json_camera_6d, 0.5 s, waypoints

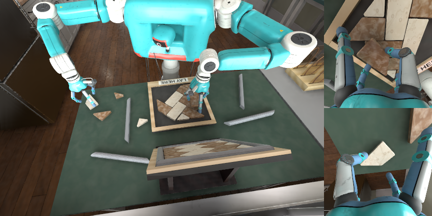R -403 -62 778, 5 58 81, -73 58 -37, 63, tips 0 -38 123, 96 0 109, 0 38 123, -96 0 109. L 163 -49 717, -6 60 80, -99 7 -14, 47, tips 0 29 123, 82 0 119, 0 -32 123, -80 0 120. Base. Camera 629, -5 -59 -81
{"right": {"position": [-0.403, -0.062, 0.778], "rotation": [0.685, 0.572, -0.451, -0.727, 0.575, -0.375], "gripper": 0.063, "thumb": [0.000, -0.038, 0.123], "index": [0.096, 0.000, 0.109], "middle": [0.000, 0.038, 0.123], "ring": [-0.096, 0.000, 0.109]}, "left": {"position": [0.163, -0.049, 0.717], "rotation": [0.142, 0.795, -0.590, -0.988, 0.075, -0.136], "gripper": 0.047, "thumb": [0.000, 0.029, 0.123], "index": [0.082, 0.000, 0.119], "middle": [0.000, -0.032, 0.123], "ring": [-0.080, 0.000, 0.120]}, "base": [0.000, 0.000, 0.000]}

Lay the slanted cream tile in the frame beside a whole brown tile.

{"right": {"position": [-0.404, -0.062, 0.778], "rotation": [0.688, 0.568, -0.452, -0.724, 0.574, -0.382], "gripper": 0.063, "thumb": [0.000, -0.038, 0.123], "index": [0.096, 0.000, 0.109], "middle": [0.000, 0.038, 0.123], "ring": [-0.097, 0.000, 0.109]}, "left": {"position": [0.033, -0.078, 0.762], "rotation": [0.673, 0.577, -0.463, -0.736, 0.464, -0.492], "gripper": 0.033, "thumb": [0.000, 0.022, 0.121], "index": [0.087, 0.000, 0.117], "middle": [0.000, -0.023, 0.120], "ring": [-0.080, 0.000, 0.120]}, "base": [0.000, 0.000, 0.000]}
